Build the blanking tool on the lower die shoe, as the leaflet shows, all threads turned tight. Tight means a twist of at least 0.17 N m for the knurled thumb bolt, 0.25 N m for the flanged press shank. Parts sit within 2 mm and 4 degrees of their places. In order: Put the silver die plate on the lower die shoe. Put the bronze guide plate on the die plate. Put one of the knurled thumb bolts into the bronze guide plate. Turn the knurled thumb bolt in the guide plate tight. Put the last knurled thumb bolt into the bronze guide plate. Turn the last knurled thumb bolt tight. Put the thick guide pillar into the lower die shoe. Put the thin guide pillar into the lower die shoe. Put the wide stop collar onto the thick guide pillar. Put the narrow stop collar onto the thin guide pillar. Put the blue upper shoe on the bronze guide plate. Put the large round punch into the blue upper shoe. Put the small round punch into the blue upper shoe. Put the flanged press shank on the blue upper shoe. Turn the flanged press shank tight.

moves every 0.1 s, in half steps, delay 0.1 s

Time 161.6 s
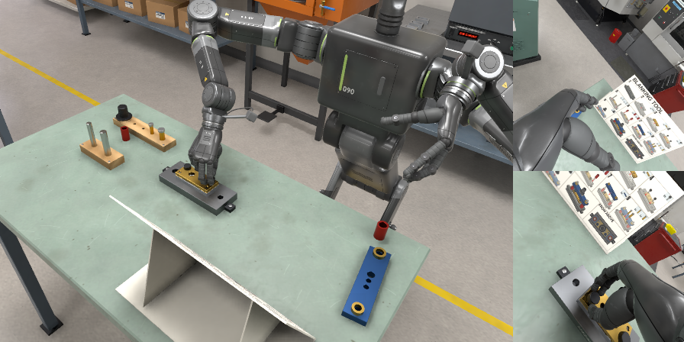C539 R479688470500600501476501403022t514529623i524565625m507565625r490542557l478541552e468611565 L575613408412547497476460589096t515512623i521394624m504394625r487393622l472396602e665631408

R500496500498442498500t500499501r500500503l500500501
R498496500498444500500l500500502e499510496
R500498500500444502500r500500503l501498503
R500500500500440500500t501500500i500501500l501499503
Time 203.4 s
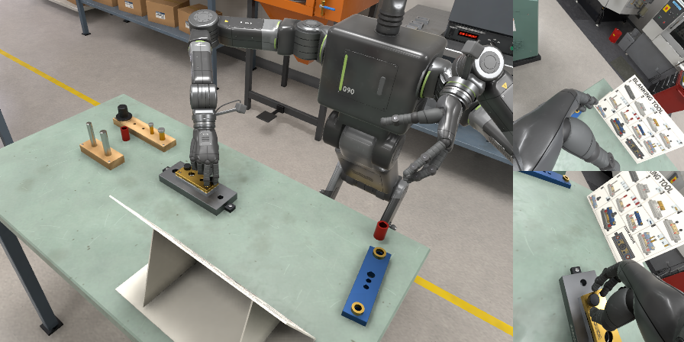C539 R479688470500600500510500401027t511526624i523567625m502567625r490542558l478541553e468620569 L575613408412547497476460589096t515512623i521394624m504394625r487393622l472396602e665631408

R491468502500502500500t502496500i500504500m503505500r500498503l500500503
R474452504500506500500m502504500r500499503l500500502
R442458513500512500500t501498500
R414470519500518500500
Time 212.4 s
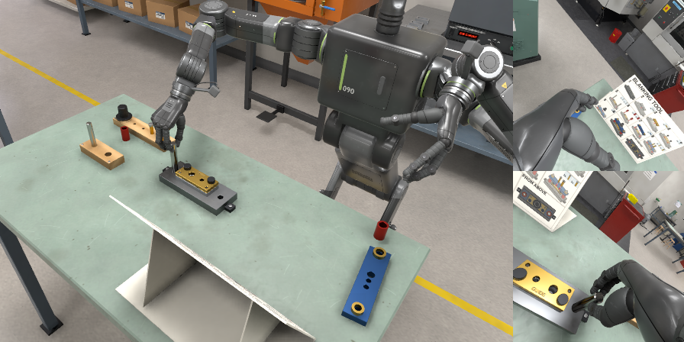C539 R450675489499600497439497421012t516532624i524559625m505558625r490543556l478542551e474618588 L575613408412547497476460589096t515512623i521394624m504394625r487393622l472396602e665631408

R502508500
R502508500
R502508500
R502508500
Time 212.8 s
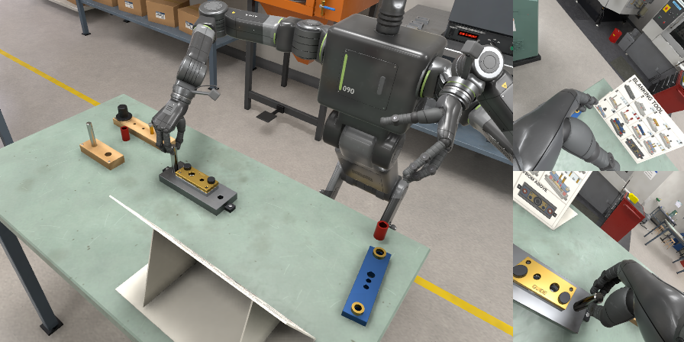C539 R450678489499600497439497421012t516532624i524559625m505558625r490543556l478542551e474618588 L575613408412547497476460589096t515512623i521394624m504394625r487393622l472396602e665631408

R502506500
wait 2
R500500500t500508498i499496499m500496498
R500498500t500499500i500499500m500499500
R502496500i500501500m500501500
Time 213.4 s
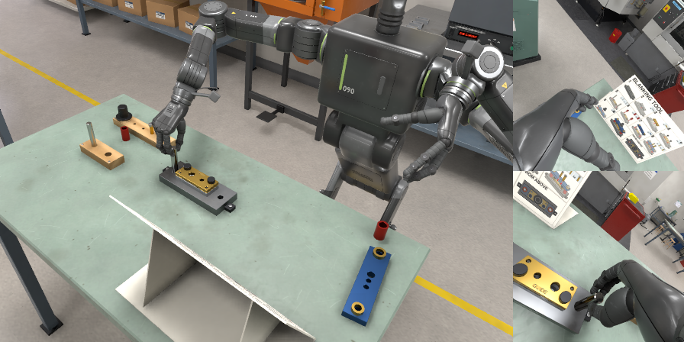C539 R450679489499600497439497421013t516531624i524559625m505558625r490543556l478542551e474619588 L575613408412547497476460589096t515512623i521394624m504394625r487393622l472396602e665631408

R502492500t500499500i500502500m500502500
R500474500t500499500i500503500m500503500
R496456499500502502500t500498500i500503500m500503500
R476448505496506509500t500492500i500509500m500510500r500499504l501498502
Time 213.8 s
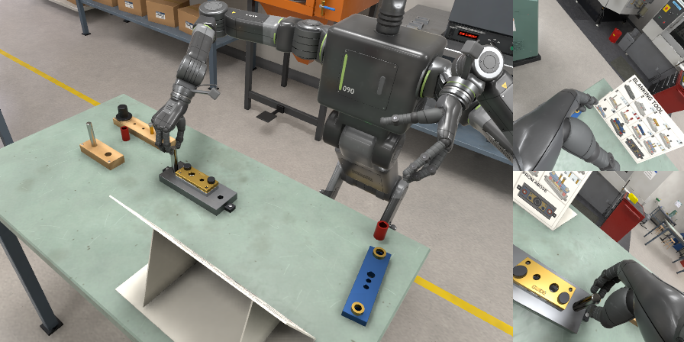C539 R450676489499600497439497421017t516529624i524562626m505561626r490543556l478542551e474618588 L575613408412547497476460589096t515512623i521394624m504394625r487393622l472396602e665631408

R452450512494512517500i500509500m500510500l501498503
R431468517491516523500t500495500m501508500r500498507l501498506
R420486517488518526500l500499505
R418498518488520526500r500500504l500499503
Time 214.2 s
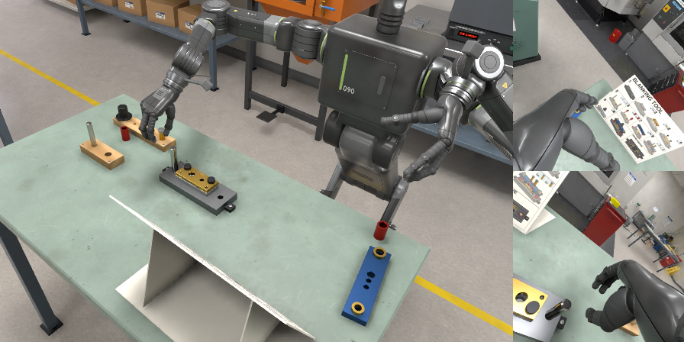C539 R438668492486599492433484427034t516522624i524571626m506571626r490541562l479539556e476618590 L575613408412547497476460589096t515512623i521394624m504394625r487393622l472396602e665631408

R418498520488520526500r500500502l500500502
R413498521486520526500r500500502l500500502
R411498523485520523500
R410498527486522515500r500500502
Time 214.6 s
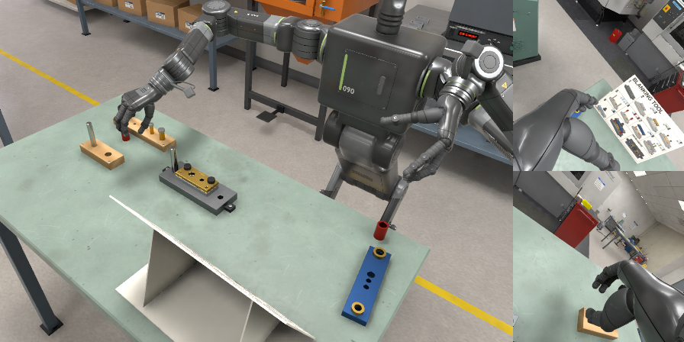C539 R419668496467593486428465440035t515522624i524571626m506572626r490541565l478539559e477619592 L575613408412547497476460589096t515512623i521394624m504394625r487393622l472396602e665631408

R409496533488524506500e492496488
R414494536494526492500e489492483
R424492538498524483500e486490478
R438494537501522476500
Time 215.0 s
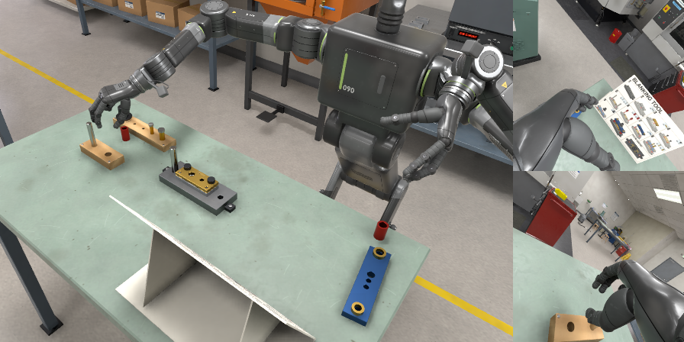C539 R400667503464592486419462456035t515522624i524571626m506572626r490541566l478539559e475619589 L575613408412547497476460589096t515512623i521394624m504394625r487393622l472396602e666631408

R449492536504520472500
R454494531507520471500
R456494531509520471500
R456494531509518471500
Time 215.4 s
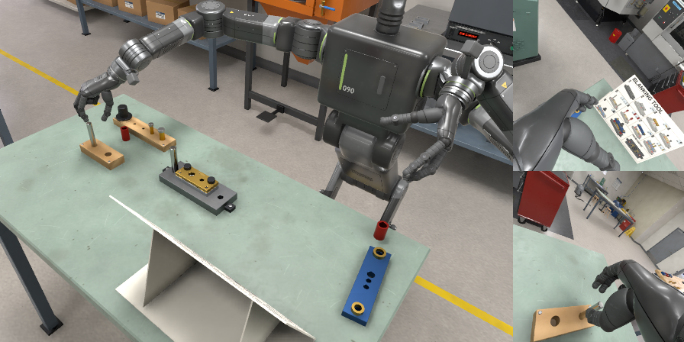C539 R389667511483598493407481468035t515522624i524571626m506572626r490541566l478539559e472617583 L575613408412547497476460589096t515512623i521394624m504394625r487393622l472396602e665631408

R458498530508518473500
R471510520506512481500
R485522511504506491500
R495516505
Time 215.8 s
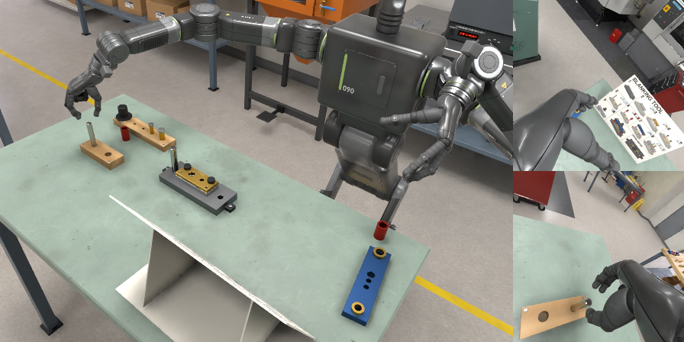C539 R382669516500600499403499477035t515522624i524571626m506572626r490541566l478539559e469615572 L575613408412547497476460589096t515512623i521394624m504394625r487393622l472396602e665631408

R502504502502502500500
hold
hold
R502506498i500499500m500499499
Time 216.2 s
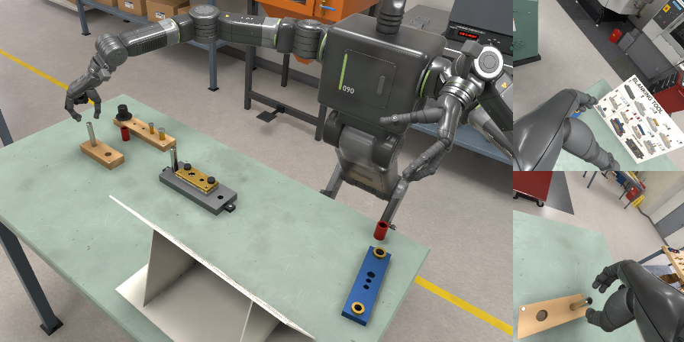C539 R382670517500600500402500478035t515522624i524571626m506572626r490541566l478539559e468616570 L575613408412547497476460589096t515512623i521394624m504394625r487393622l472396602e665631408

R502518498t500501500
R502530498m500499500e497502495
R502534500
R502526500
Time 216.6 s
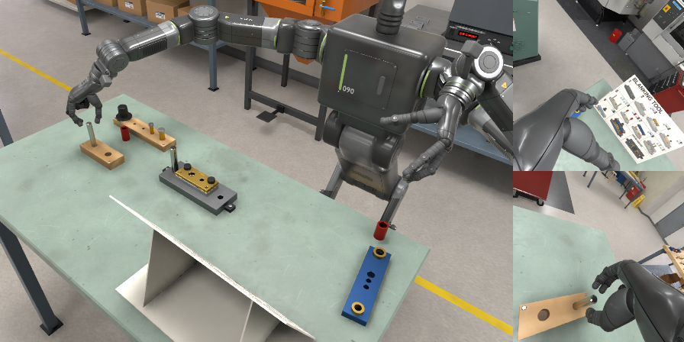C539 R382675517500600500402500478033t516523624i524570625m506571625r490541566l478539559e468617569 L575613408412547497476460589096t515512623i521394624m504394625r487393622l472396602e665631408

R502518500
R502508498
hold
hold
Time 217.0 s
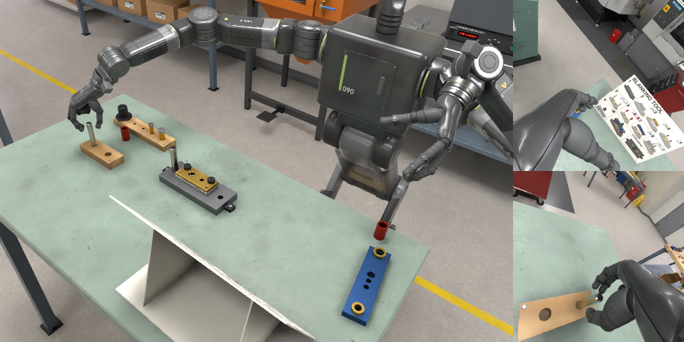C539 R382679517500600500402500478033t516523624i524570625m506570626r490541566l478539559e468618569 L575613408412547497476460589096t515512623i521394624m504394625r487393622l472396602e665631408

hold
Rt499504500i500495500m500495500
R502496500
Rt500504500i500494500m500494500
Rt500504500i500494500m500494500
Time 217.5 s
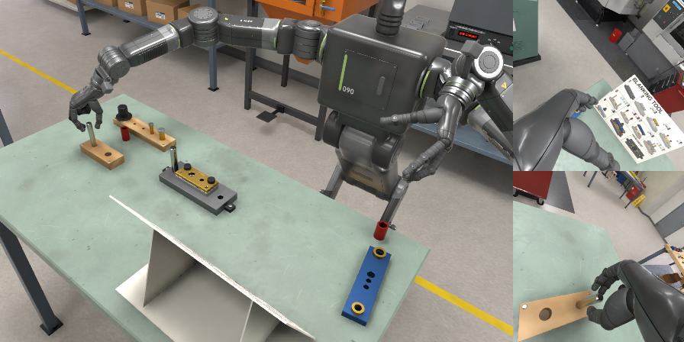C539 R382679517500600500402500478027t515525624i524567626m506567626r490541566l478539559e468618569 L575613408412547497476460589096t515512623i521394624m504394625r487393622l472396602e665631408

Rt500504500i500494500m500494500
Rt500504500i500494500m500494500
Rt500504500i500494500m500494500
Rt500504500i500494500m500494500
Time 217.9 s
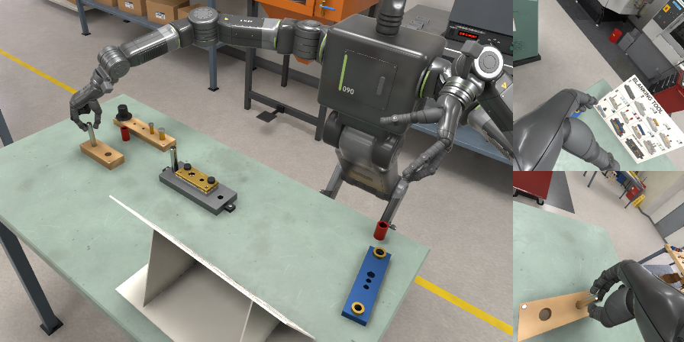C539 R382679517500600500402500478015t515530624i524560626m506560626r490541566l478539559e468618569 L575613408412547497476460589096t515512623i521394624m504394625r487393622l472396602e665631408

Rt500504500i500494500m500494500
Rt500503499i499498499m500498499
Rt501510497i499496498m500496497r500500498l501500499
Rt502517494i498494496m499493495r500500497l501500497
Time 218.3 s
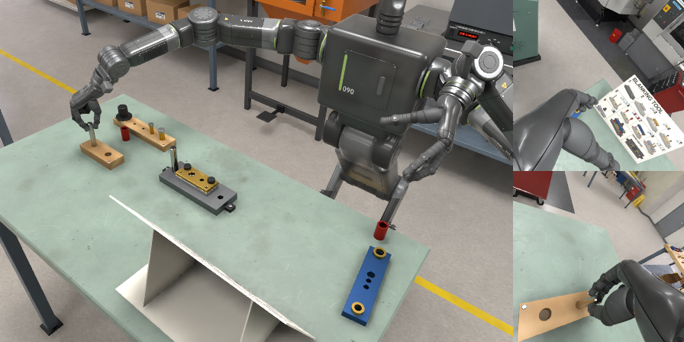C539 R382679517500600500402500478010t515531625i524555626m507556626r490541566l478539559e468618569 L575613408412547497476460589096t515512623i521394624m504394625r487393622l472396602e665631408

R502482498t502518494i498492497m499492496
R502456498i498491497m499491496r500500497l501500497
R509426496r500500497l501500497
R521404488t501516495
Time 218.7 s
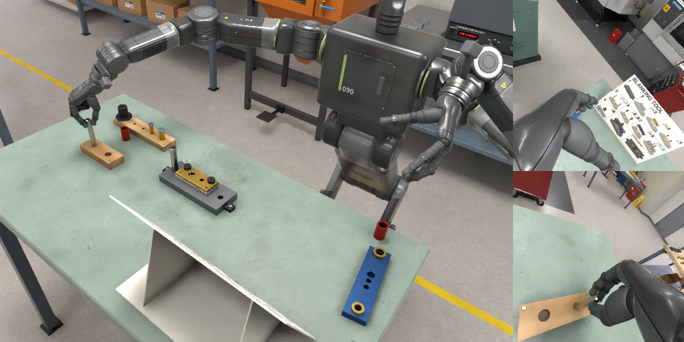C539 R382674516500600500402500478007t516533624i524555626m506555625r490541563l479539556e468617569 L574613408412547497476460589096t515512623i521394624m504394625r487393622l472396602e665631408

R542408470r500500497l500500498
R565434449
R580464436500500500500r500501497l500501498e504484509
R586484429e502484500
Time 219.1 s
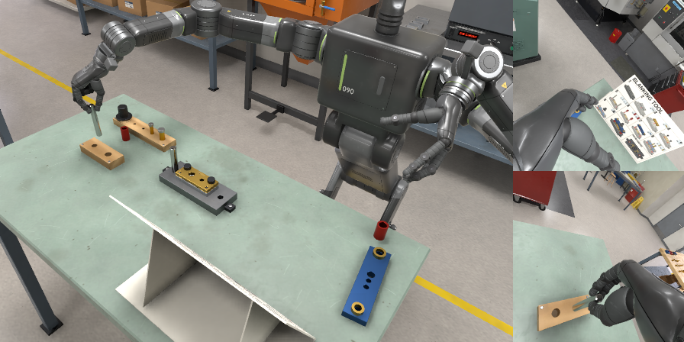C539 R392659509499600500402499478007t516533624i524555626m506555626r490540559l479539553e469613572 L575613408412547497476460589096t515512623i521394624m504394625r487393622l472396602e665631408

R590494428
R592498429r499501498l500501499
R594498431
R595498435
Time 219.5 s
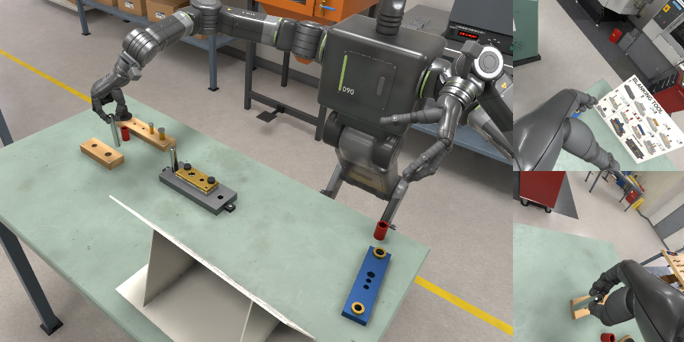C539 R408658496499600500402499479007t516533624i524555626m506555626r490541557l479540552e469610572 L575613408412547497476460589096t515512623i521394624m504394625r487393622l472396602e665631408

R598498440r500501499l500501499
R600496447e496484470
R603496452
R607496454
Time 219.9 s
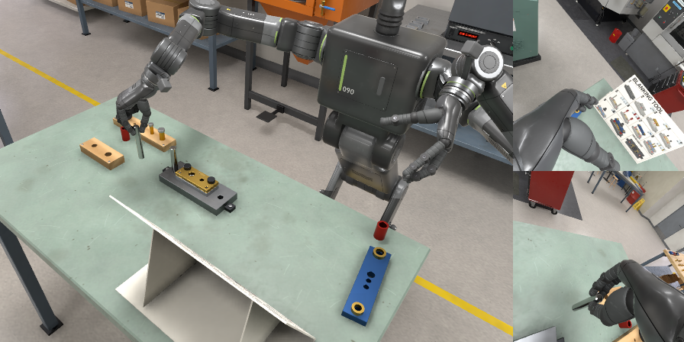C539 R431658481499600500402499479007t516533624i524555626m506555626r490543556l478542551e468609566 L575613408412547497476460589096t515512623i521394624m504394625r487393622l472396602e665631408

R606498458
R607498463
R609498463e499484451
R606498465e501482443
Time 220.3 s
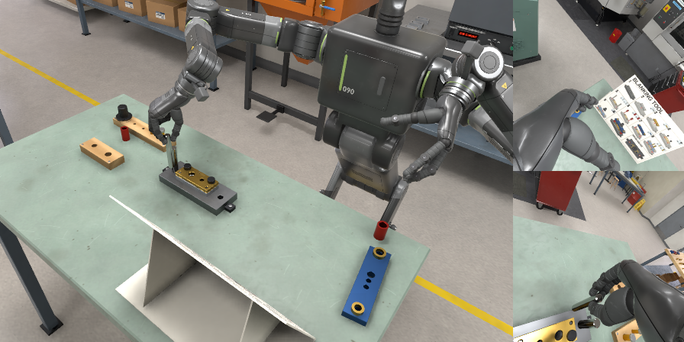C539 R453658473499600500402499478007t516533624i524555626m506555626r490543556l478542551e467607558 L575613408412547497476460589096t515512623i521394624m504394625r487393622l472396602e665631408

R606498465e505480433
R608502465
R599520469
R586546472t500516495
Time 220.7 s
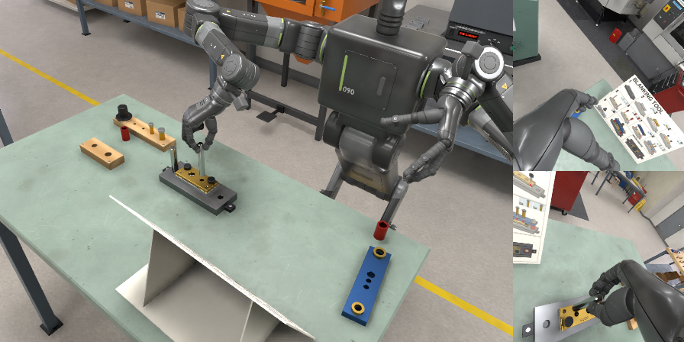C539 R476659465499600500402499478007t516533624i524555626m506555626r490543556l478542551e468604545 L575613408412547497476460589096t515512623i521394624m504394625r487393622l472396602e665631408

R557562482
R528558492
R509538498
hold
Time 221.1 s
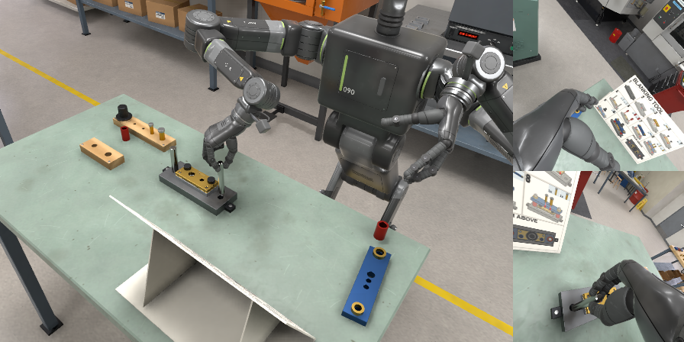C539 R486671461499600500402500478007t515533624i524555626m506555626r490543556l478542551e469608533 L575613408412547497476460588096t515512623i521394624m504394625r487393622l472396602e665631408

R499500504e499492504
hold
hold
hold
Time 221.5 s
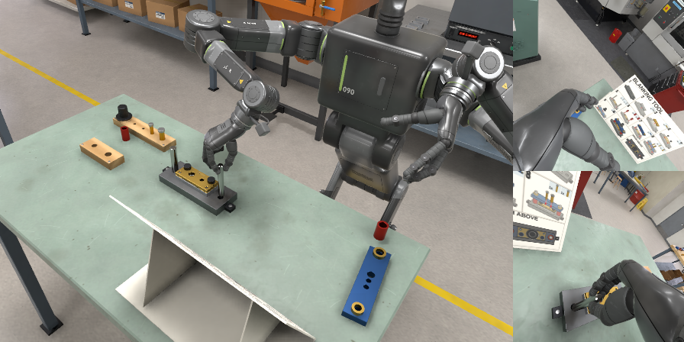C539 R486672461500600500402500478007t515533624i524555626m506555626r490543556l478542551e470608532 L575613408412547497476460589096t515512623i521394624m504394625r487393622l472396602e665631408

hold
hold
R499498504
hold
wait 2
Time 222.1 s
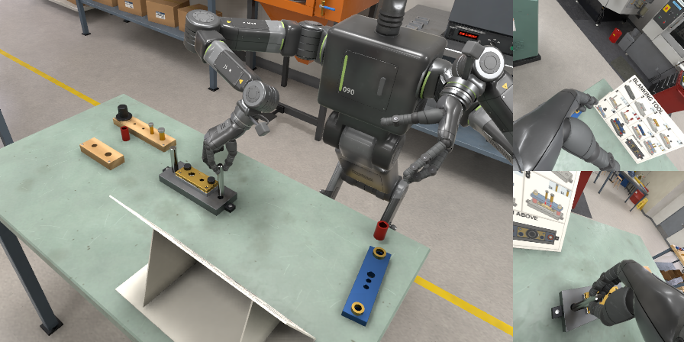C539 R486672461500600500402500478007t515533624i524555626m506555626r490543556l478542551e470608533 L575613408412547497476460589096t515512623i521394624m504394625r487393622l472396602e665631408

R500500502498500502500
R500502502497500503500
R500504502497500503500
R502506502
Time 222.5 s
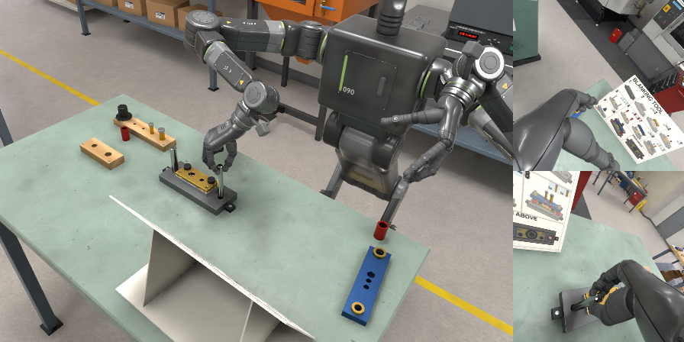C539 R486673461498600499402498478007t515533624i524555626m506555626r490543556l478542551e469609533 L575613408412547497476460589096t515512623i521394624m504394625r487393622l472396602e665631408

R502510502
R502510502
R500508502
R500508502
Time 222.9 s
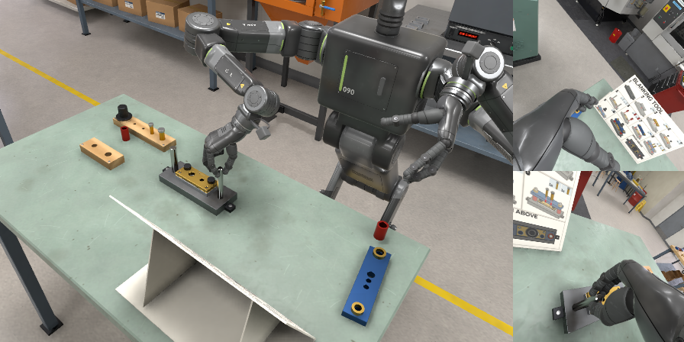C539 R486675461498600498402498478007t515533624i524555626m506555626r490543556l478542551e469610532 L575613408412547497476460588096t515512623i521394624m504394625r487393622l472396602e665631408

R500508502
R502510502
R502508500
R500508500
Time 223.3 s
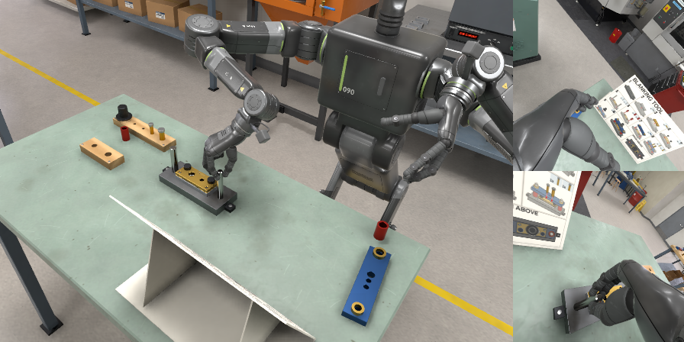C539 R486678461498600499402498478007t515533624i524555626m506555626r490543556l478542551e469611532 L575613408412547497476460588096t515512623i521394624m504394625r487393622l472396602e665631408

R500508502
R500510502
hold
R500498502
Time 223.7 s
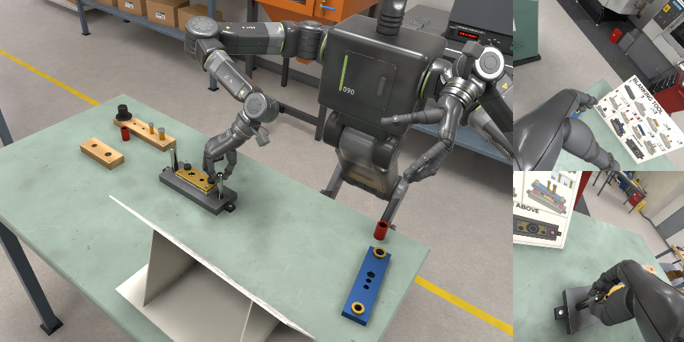C539 R486680461498600498402497478007t515533624i524555626m506555626r490543556l478542551e469613532 L575613408412547497476460589096t515512623i521394624m504394625r487393622l472396602e665631408

hold
R500498502
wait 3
R502496502t500515495m500492496
Rt500507498i499496498m500496498
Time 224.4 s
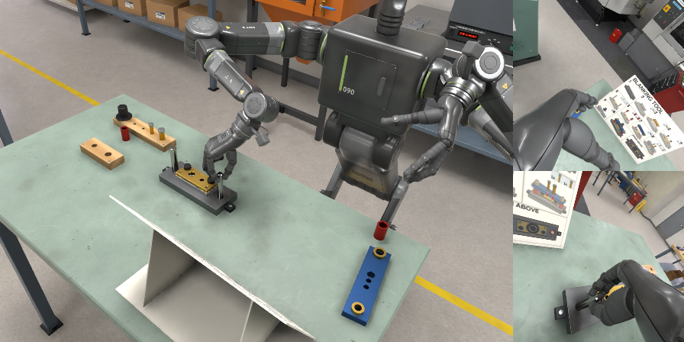C539 R486680461498600498402497478007t515533624i524555626m506555626r490543556l478542551e469613532 L575613408412547497476460588096t515512623i521394624m504394625r487393622l472396602e665631408

R500494502t500499500i500501500m500501500
R500488502
R500470502t500499500i500502500m500502500
R504454501500498502500t500498500i500502500m500502500
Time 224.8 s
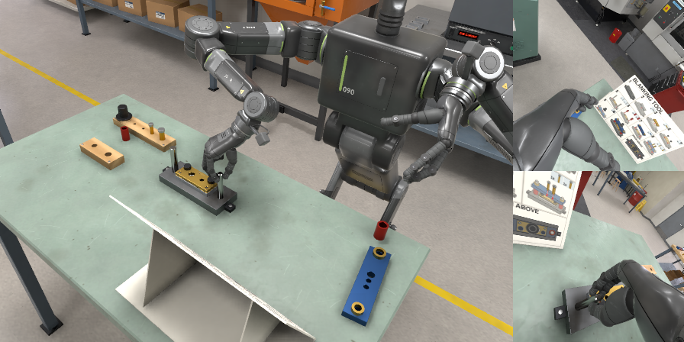C539 R486679461498600498402498478011t515531624i524556626m506557626r490543556l478542551e469612532 L575613408412547497476460588096t515512623i521394624m504394625r487393622l472396602e665631408

R522450493495488503500t500496500i500504500m500504500
R545460483489476502500t500491500i500512500m500511500r500500503l500498504
R557480476487468501500t500493500r500499504l500499503
R561498475487466503500t500497500r500498507l501498506e504500484
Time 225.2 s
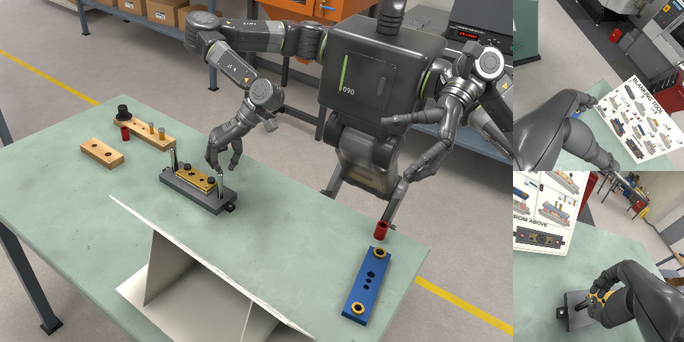C539 R489671460497600496404496473016t515529624i524559626m506560626r490543556l478542551e470609532 L575613408412547497476460589096t515512623i521394624m504394625r487393622l472396602e665631408

R563508475485464505500r500499504l500499503e504504482
R563508475485464505500m500501499r500501503e504508480
R563508475485464505500i499500500r500500502l500500502e507514477
R561508475484466507500r500500502e508512473
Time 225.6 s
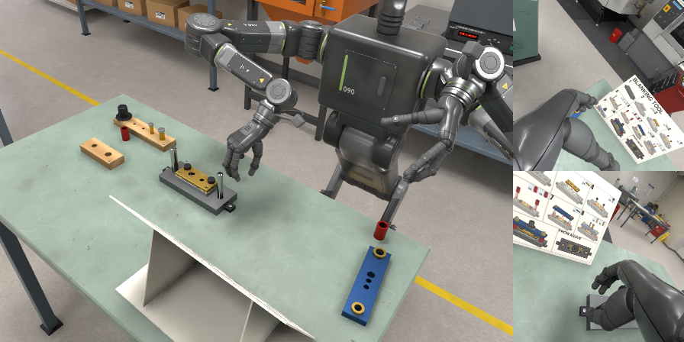C539 R503670453496599483416488447030t515524624i524569626m506569626r490541563l478539556e471610528 L575613408412547497476460588096t515512623i521394624m504394625r487393622l472396602e665631408

R563510475484466509500e511516472
R563506475484466509500r500499502l501500502e511514470 Le496502499
R561508475485466511500e511512468
R563508475485466511500
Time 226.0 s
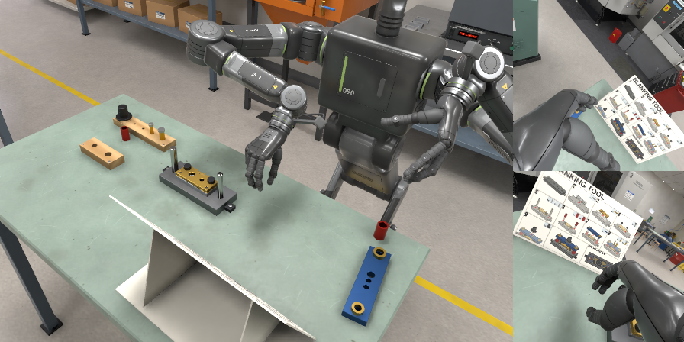C539 R517672447496596472432477430030t515524624i523569626m506569625r490541565l478539558e472612522 L575613408412547497476460588096t515512623i521394624m504394625r487393622l472396602e664632408

R563510475487466511500
R563508477487466513500
R562508479488468516500e522508458
R566508482490468518500e527504453
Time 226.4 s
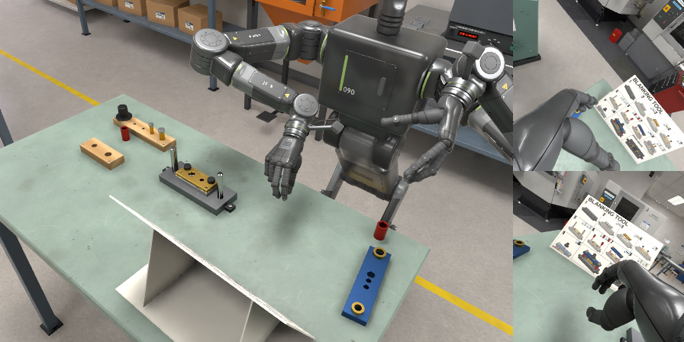C539 R530674440496592462454464419030t515524624i523569626m506569625r490540566l479539560e476616514 L575613408412547497476460588096t515512623i521394624m504394625r487393622l472396602e665632408

R567508484494468519500e529496451
R566508488499468520500
R565508494503468523500
R564506496505470524500
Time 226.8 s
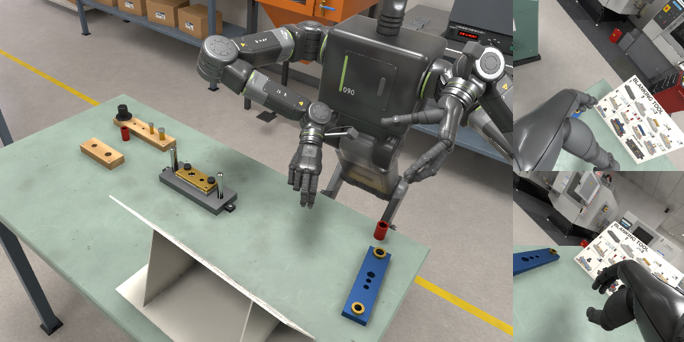C539 R544677436492590457481456412030t515524624i523569626m506569625r490540566l479539560e483616504 L575613408412547497476460588096t515512623i521394624m504394625r487393622l472396602e664632408

R564508500507472522500e536502459
R566506500509470523500e535504463
R564506500509470523500e542490460
R564506500511472523500
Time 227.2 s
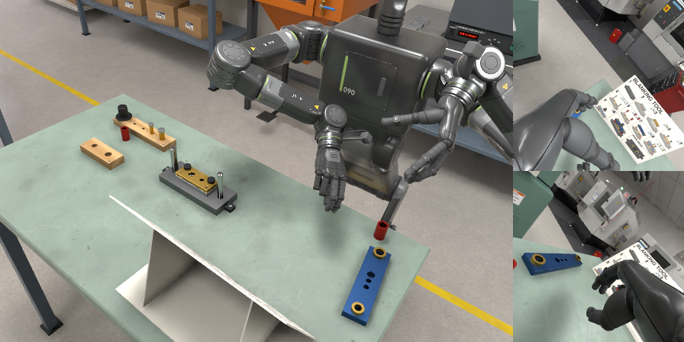C539 R556678436487590459504459409030t515524624i523569626m506569625r490540566l479539560e490615495 L575613408412547497476460588096t515512623i521394624m504394625r487393622l472396602e664631408

R563508502512472521500
R566504500512470521500
R565506502514470522500e546492467
R563506502514472522500e543516471
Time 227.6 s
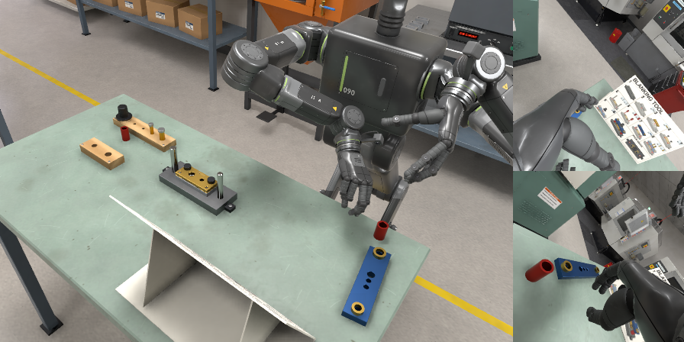C539 R570680435480591463530469410030t515524624i523569626m506569625r490540566l479539560e501610486 L575613408412547497476460588096t515512623i521394624m504394625r487393622l472396602e664632408

R563508502514472522500e537530473
R564506500514472520500e538538476 Le508498502
R564506500516470520500e542540477
R562508500514472518500e544542479
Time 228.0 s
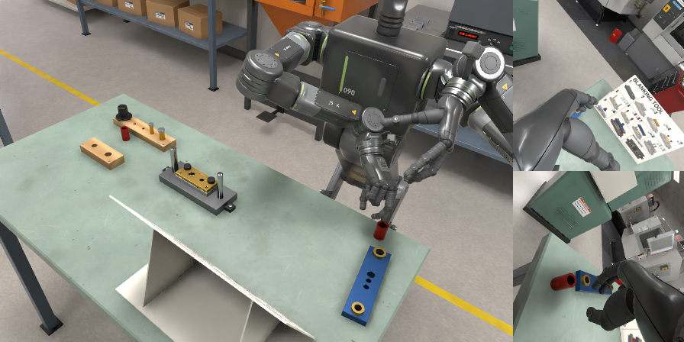C539 R585682435472590468555487417030t515524624i523569626m506569625r490540566l479539560e510615480 L575613408412547497476460588096t515512623i521394624m504394625r487393622l472396602e664631408

R545520502510480512500e532550487
R524528503506488508500e520552494
R507522504e506536499
hold
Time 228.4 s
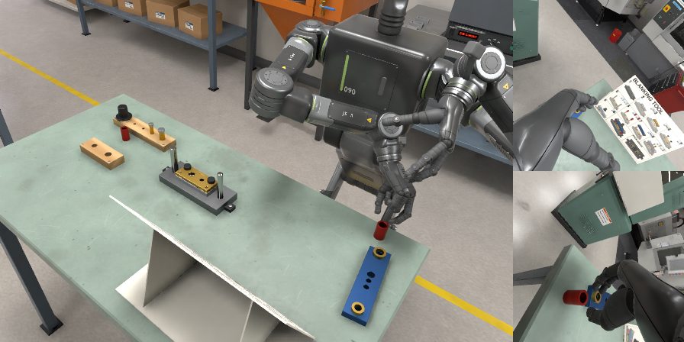C539 R595686435467590471567501426030t515524624i523569626m506569625r490540566l479539560e516625477 L575613408412547497476460588096t515512623i521394624m504394625r487393622l472396602e665631408

hold
hold
hold
Rt500496501i500506501m500502501r500500501
Rt500486502i500517502m500511502r500498512l500499504
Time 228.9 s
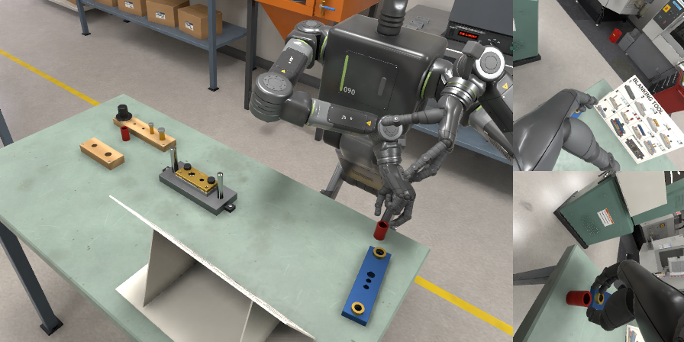C539 R595687435467590471568501426030t515524624i523569626m506569625r490540566l479539560e517627477 L575613408412547497476460589096t515512623i521394624m504394625r487393622l472396602e665631408

Rt500473501i499529500m499524502r498512541l501500525
Rt501471498i498528498m498531500r497539553l497523545
Rt500478496i498517497m498525498r496565540l491556540
Rt500488497i499509498m499514498r499548517l492559519
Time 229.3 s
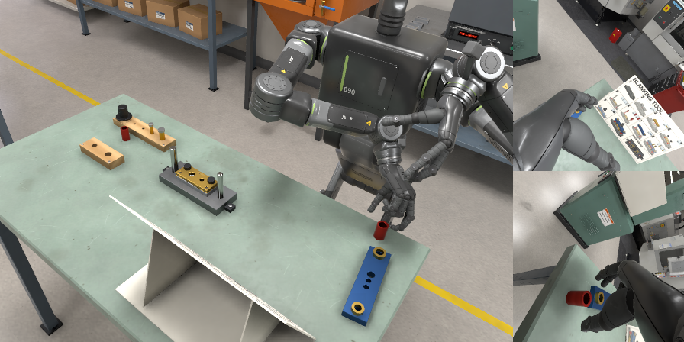C539 R595687435467590471568501426080t515500626i523597627m505592627r488550607l479540587e517627477 L575613408412547497476460588096t515512623i521394624m504394625r487393622l472396602e665631408

Ri499504499r501526501l496542497
Rr501512498l501516494
Rl501508496
R500502502t500508502i500497501m500497500r500500499l501500500
